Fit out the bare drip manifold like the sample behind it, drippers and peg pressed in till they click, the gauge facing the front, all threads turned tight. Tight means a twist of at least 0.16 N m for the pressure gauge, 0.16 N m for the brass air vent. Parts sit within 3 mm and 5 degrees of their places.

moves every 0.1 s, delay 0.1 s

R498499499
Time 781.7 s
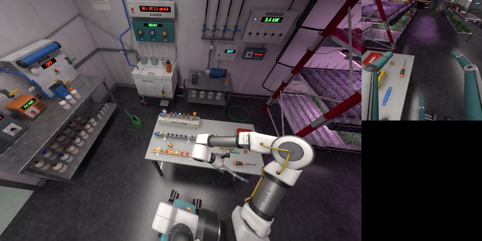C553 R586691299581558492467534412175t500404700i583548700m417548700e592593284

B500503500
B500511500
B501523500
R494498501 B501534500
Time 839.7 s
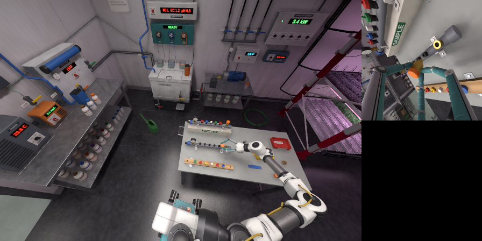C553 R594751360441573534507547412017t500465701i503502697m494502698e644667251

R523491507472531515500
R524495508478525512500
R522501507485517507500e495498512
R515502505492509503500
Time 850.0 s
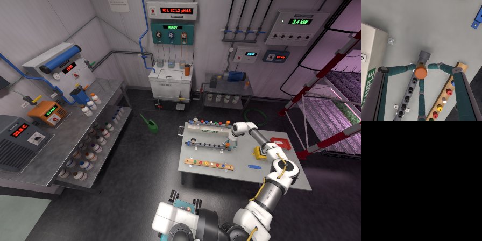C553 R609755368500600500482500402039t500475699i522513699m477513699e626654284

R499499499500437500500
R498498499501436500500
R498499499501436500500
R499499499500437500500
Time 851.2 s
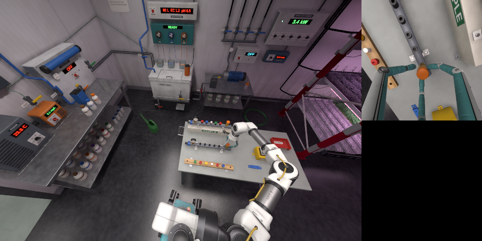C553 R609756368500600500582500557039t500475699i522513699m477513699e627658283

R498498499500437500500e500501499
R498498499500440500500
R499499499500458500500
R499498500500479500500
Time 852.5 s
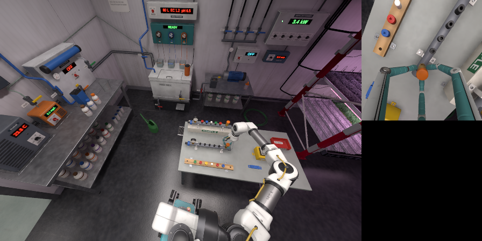C553 R609755368500600500511500599029t500480699i518510699m481511699e627658283

R498499499500509500500t500504500i500500499m499500500
R498499499500520500500t500501500i498499499m502498499
R499499499500531500500t500505498i491495497m510494497
R499498499500545499500t500510497i483491495m516491495
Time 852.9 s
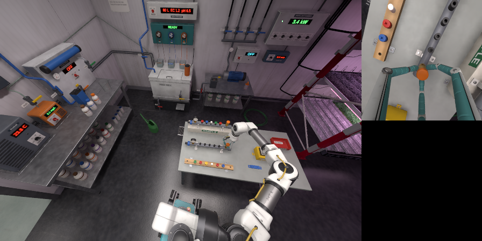C553 R609755368500600500527500596027t500482699i518510699m481511699e627658283

R499498499500555499500t500508497i485494496m513492496
R498498499500561499500m511492496e499496500
R499498499500563500500
R499498499500564500500t500509497i482495494m512491495
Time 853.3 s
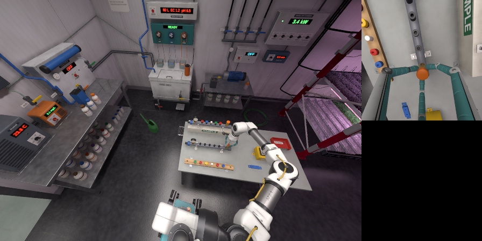C553 R609755368500600500581500559025t500483699i518508699m483511699e627658283

R499498498500564500500t500510497i480494494m514490495
R499498498500564499500t500512496i478493493m515489494
R499498498500563499500
R499498497500563500500i479495493e499497502
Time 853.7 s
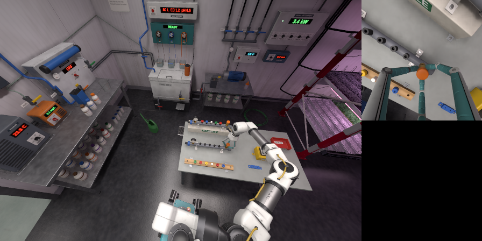C553 R609755368500600500599500484024t500483699i518508699m483510699e627656283

R499498497500564500500
R499498497500564500500
R499499497500564500500
R499498496500564500500
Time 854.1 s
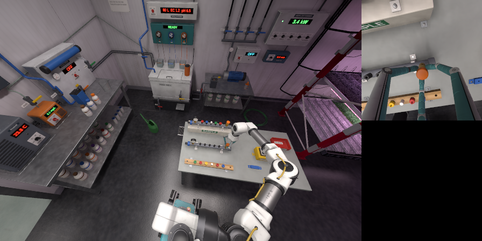C553 R609756368500600500558500419024t500483699i518508699m483509699e627656283

R498498496500564500500
R498498496499563500500
R497498497499563500500e498497504
R497498497499563500500
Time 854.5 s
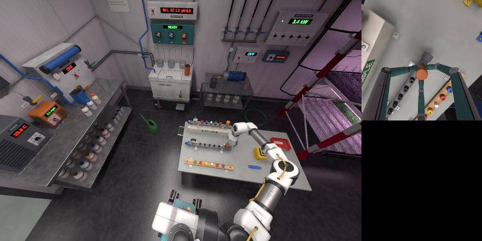C553 R609756368500600500483500401024t500482699i517507699m482508699e627655283

R497498497500564500500
R497498497500564500500i481496494m517493495
R497498498500564500500
R496498498499563500500e496496504
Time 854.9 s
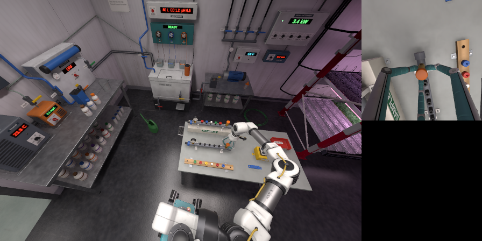C553 R609755367500600500418500442024t500482699i515508699m481508699e626653284

R496498498500563500500
R496498498500564500500
R496498499500564500500i483494495m519492494
R497498499500564500500
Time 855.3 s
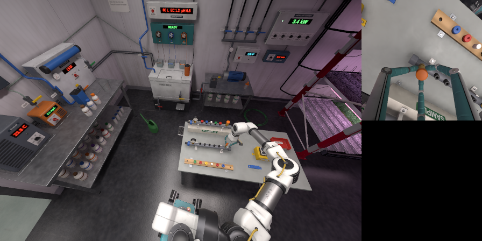C553 R609756367500600500402500517024t500483699i515509699m481509700e625651285

R497498499500563500500
R497498499500563500500
R497498499500560500500t500508498i488495496m514494496e497496503
R498498500500542500500
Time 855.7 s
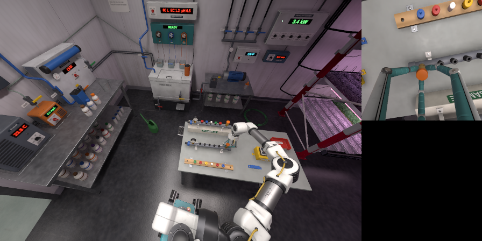C553 R609756367500600500442500582024t500483698i516509699m481510700e625650286

R498498499500521500500
hold
hold
hold
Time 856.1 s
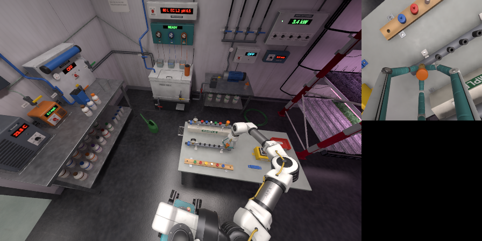C553 R609756367500600500467500594025t500483699i516509699m481510700e624649286

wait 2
Rt500504499i493498498m507497498
R498498499500498500500t500499500i500500501m500500501
R498498499500493500500i501500500m499500500
R498499499500487500500t500498500i501501500m499501500
R499499499500477500500t500498500i502501499m499501499
R499499500500467500500t500497500i503502500m498502500
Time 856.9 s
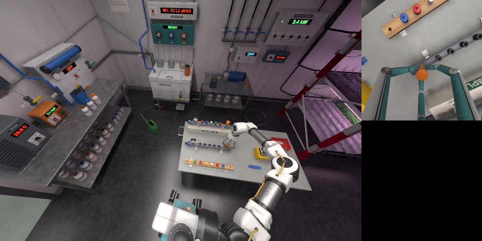C553 R609756368500600500460500592028t500481699i517510700m479510700e624649286

R499498500500455500500t500495500i505503500m497503500
R499498499500446500500m498502500
R499499499500440500500t500497500m500501499
R499499499500437500500
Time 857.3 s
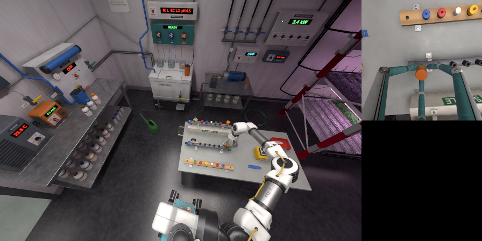C553 R609756368500600500421500561038t500476699i522512700m477513700e625651286

R498499499500437500500m501500500
R499498499500437500500t500499500e501504499
R498498499500437500500
R499499499500437500500
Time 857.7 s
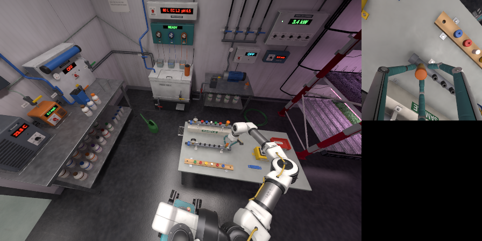C553 R609756368500600500401500488039t500475699i523513700m477513700e626653285

R498499499501437500500
R499499499501437500500
R499498499500437500500
R499498499500437500500
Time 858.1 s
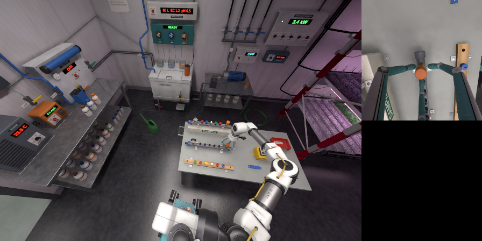C553 R609756368500600500438500421039t500474699i523513700m478513700e626654284

R498499500500437500500
R498499499500436500500e500503500
R498498499500436500500
R499498499501437500500
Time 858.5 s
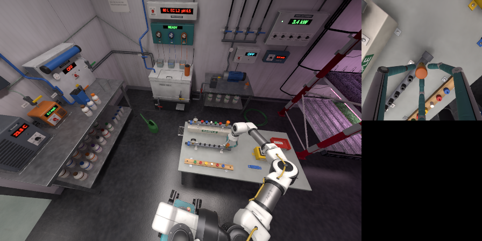C553 R609756368500600500512500401039t500474699i523513700m478513700e626656284

R499498499501437500500
R499499499500437500500
R499499499500437500500
R498498500500437500500e499502502
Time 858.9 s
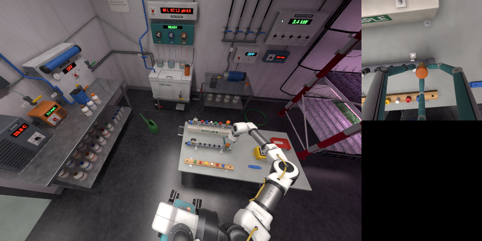C553 R609756368500600500579500438039t500474699i523513700m478513700e627656284

R499499499500437500500
R498498499500437500500
R498498499500437500500
R499499499500437500500
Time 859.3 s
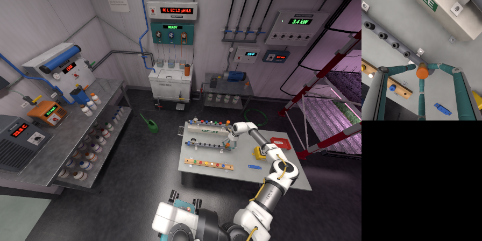C553 R609755368500600500599500512039t500474699i523513700m478513700e627657284

R499499499500437500500
R499499499500437500500
R499498499500437500500
R499498499500440500500e500503500
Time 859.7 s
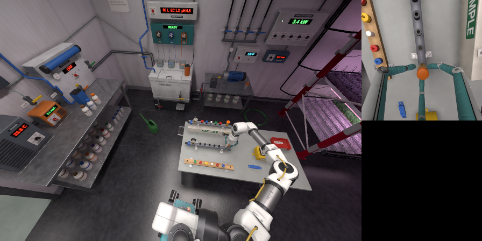C553 R609756367500600500562500578039t500474699i523513700m478513700e627658283

R499499499500458500500
hold
hold
hold
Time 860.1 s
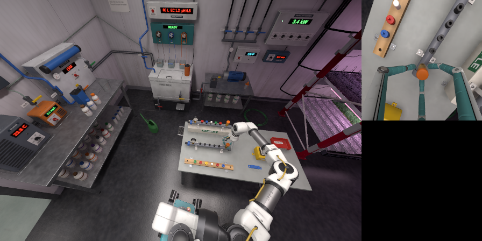C553 R609756368500600500511500599039t500474699i523513700m478513700e627659283

hold
Rt500504501i495498500m505497500
hold
Rt500504500i495497500m505497500
R498498499500502500500t500506500i496497500m501500500
